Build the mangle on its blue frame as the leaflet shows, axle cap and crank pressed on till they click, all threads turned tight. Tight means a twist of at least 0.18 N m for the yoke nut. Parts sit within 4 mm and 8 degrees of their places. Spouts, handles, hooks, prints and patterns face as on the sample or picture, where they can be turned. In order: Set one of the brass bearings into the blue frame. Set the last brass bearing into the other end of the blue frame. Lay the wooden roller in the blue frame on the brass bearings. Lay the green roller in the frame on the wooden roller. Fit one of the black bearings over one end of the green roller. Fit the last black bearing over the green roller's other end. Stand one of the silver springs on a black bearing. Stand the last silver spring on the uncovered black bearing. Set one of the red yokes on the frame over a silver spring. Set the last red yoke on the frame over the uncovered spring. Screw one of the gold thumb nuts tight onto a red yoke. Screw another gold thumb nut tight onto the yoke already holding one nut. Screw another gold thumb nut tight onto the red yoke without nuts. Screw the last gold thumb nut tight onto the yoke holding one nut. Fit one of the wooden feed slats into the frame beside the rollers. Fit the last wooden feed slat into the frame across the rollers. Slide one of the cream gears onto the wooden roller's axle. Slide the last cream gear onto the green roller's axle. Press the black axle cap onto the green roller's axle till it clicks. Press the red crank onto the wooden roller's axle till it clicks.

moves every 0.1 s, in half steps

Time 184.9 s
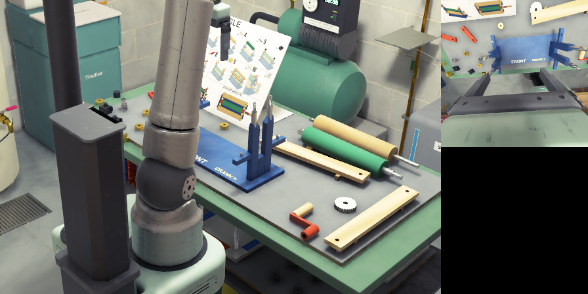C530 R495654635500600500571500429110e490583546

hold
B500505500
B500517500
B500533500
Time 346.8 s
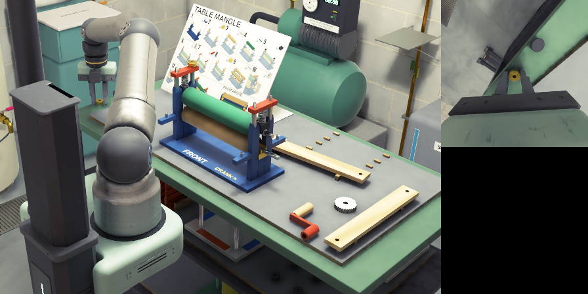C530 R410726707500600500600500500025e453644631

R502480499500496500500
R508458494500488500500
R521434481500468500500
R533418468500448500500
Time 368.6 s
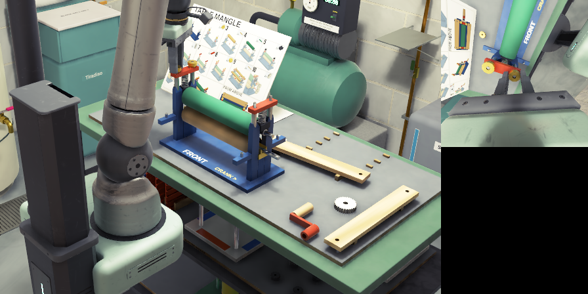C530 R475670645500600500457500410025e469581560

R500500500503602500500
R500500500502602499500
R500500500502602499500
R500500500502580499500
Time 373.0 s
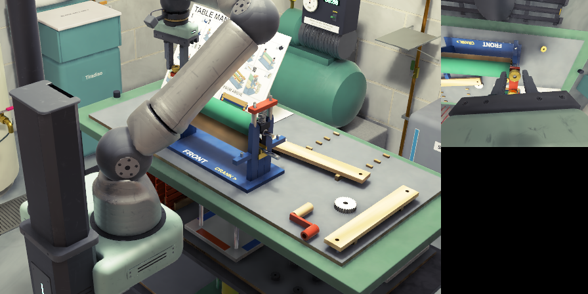C530 R475670645501600501418500557034e520608566

R500500500500500500466
hold
hold
hold
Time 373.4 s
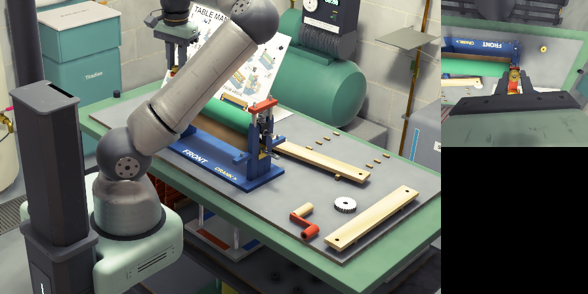C530 R475670645500600501418500557025e520608566

R500500500500508500500
R500500500500544500500
R500500500500580500500
R500500500500598500500
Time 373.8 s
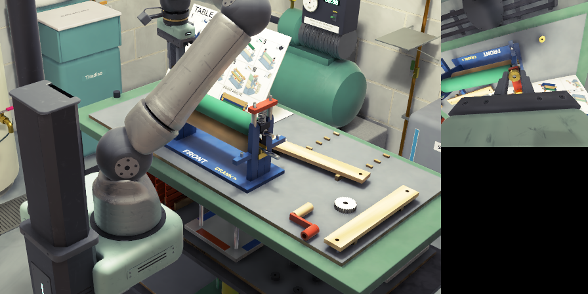C530 R475670645501600500448500585025e516603564

R500500500501600502500e452456482
R500500500501600502500
R500500500501600502500
R500500500501600502500
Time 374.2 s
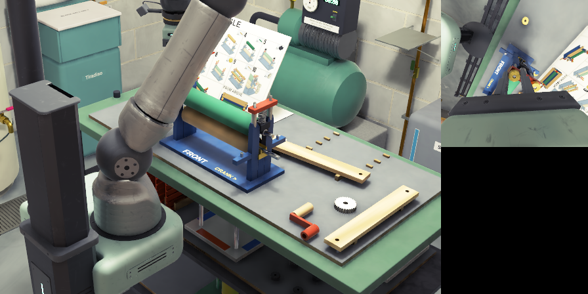C530 R475670645500600500523500597025e504594561

R500500500502600499500
R500500500502600499500e443470492
R500500500502600499500
R500500500502598499500
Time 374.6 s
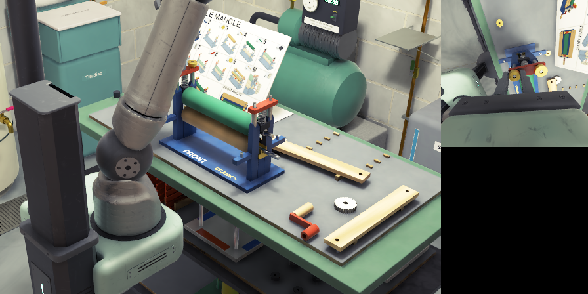C530 R475670645500600500579500562025e491587559

R500500500502598499500
R500500500502600499500
R501500502502600499500
R501500502502600499500e469492499
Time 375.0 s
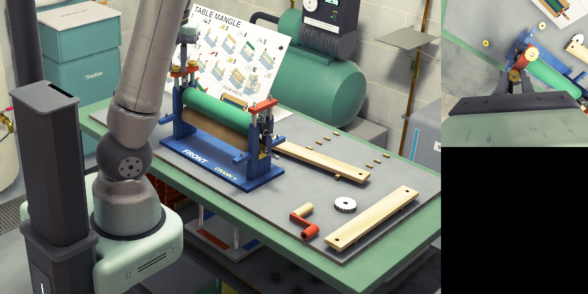C530 R475670645500600500599500490025e479583559

R501500502502600499500
R501500502502600499500
R501500502502600499500
R501500502502600499500
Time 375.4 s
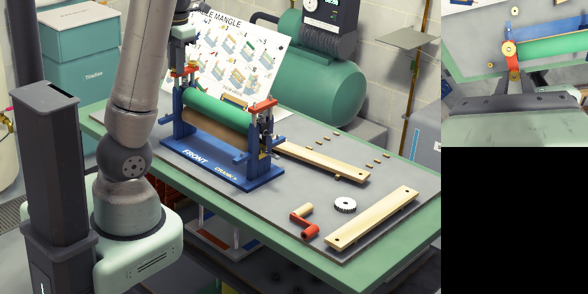C530 R475671645500600500556500417025e474582559

R501500502502596499500
R501500502502578499500
R503500500502560499500
R503500500502552499500
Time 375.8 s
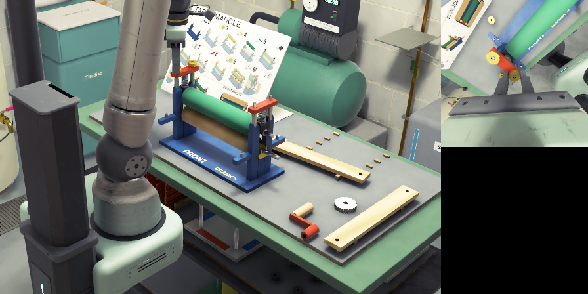C530 R475671645500600500503500400025e471581560

R503500500502550499500
R503500500502550499500
R503500500502550499500
R502500499502550499500
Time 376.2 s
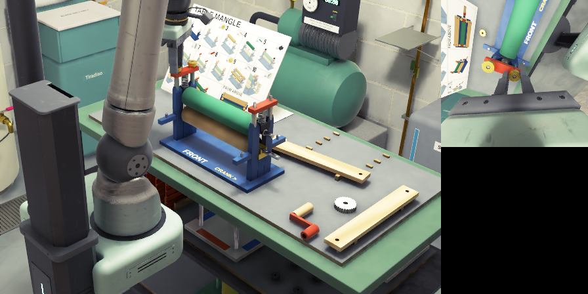C530 R475671645500600500465500406025e470581560

R502500499502548499500
R502500499502550499500e502500499
R502500499502550499500
R502500499502550499500
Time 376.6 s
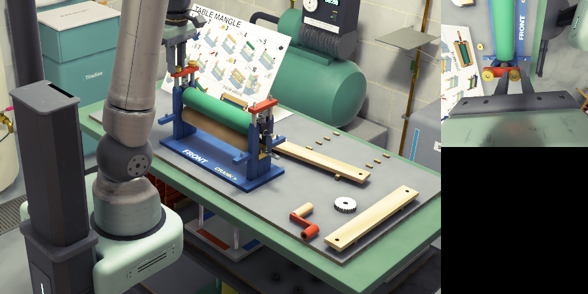C530 R475671645500600500437500422025e470581560

R502500499502550499500
R500500500500498500500
hold
hold
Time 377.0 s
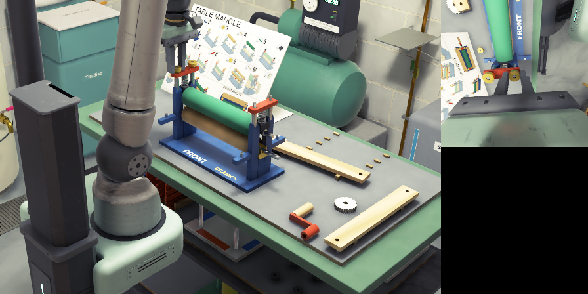C530 R475671645500600500430500429025e469581560

hold
hold
R500500500500506500500
R500500500500514500500
R500500500500514500500
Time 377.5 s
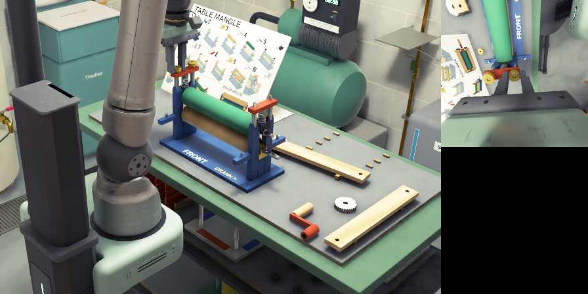C530 R475671645500600500427500432025e469581560

hold
R500500500500506500500
hold
R500500500500504500510
R500500500500504500509
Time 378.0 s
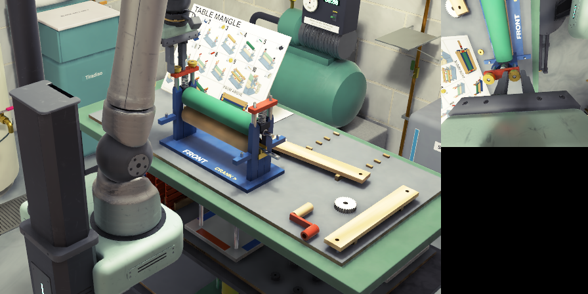C530 R475671645500600500426500433035e469581560

hold
hold
hold
hold
R500482500500498500508
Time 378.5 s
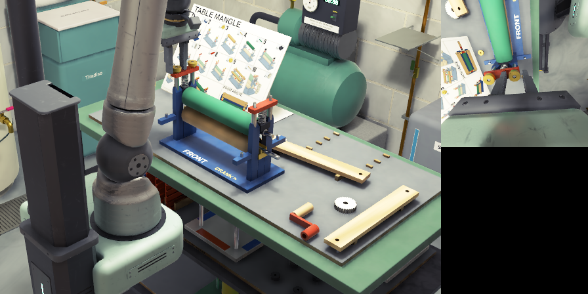C530 R475671645500600500425500434034e469581560

R494464502500490500500
R476458514500468500500
R457468527500446500500
R445504534500436500500
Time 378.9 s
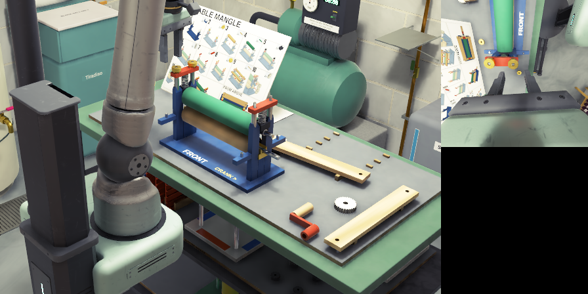C530 R470663648500600500443500418042e468581560

R442540536500432500500
R446564535500430500500e542524556
R451576529500430500500
R460582524500430500500
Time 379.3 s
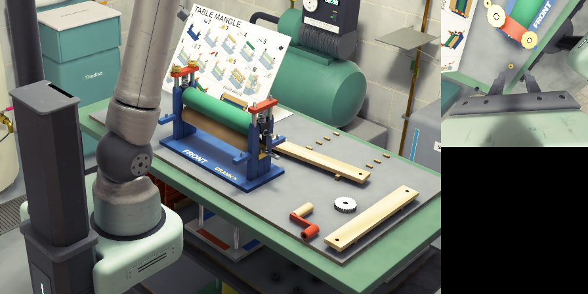C530 R458675655500600500492500400042e476586572

R465584520500432500500
R471588518501432502500
R474590516501430502500e537544562
R477590513500430500500e537550562
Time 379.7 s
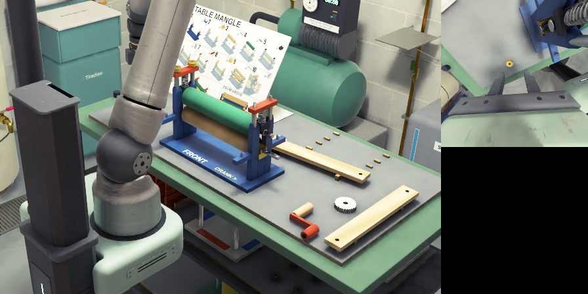C530 R451695659500600500545500411042e484594586

R479588512500434500500
R482580509500440500500
R488568507500448500500
R492550506500462500500
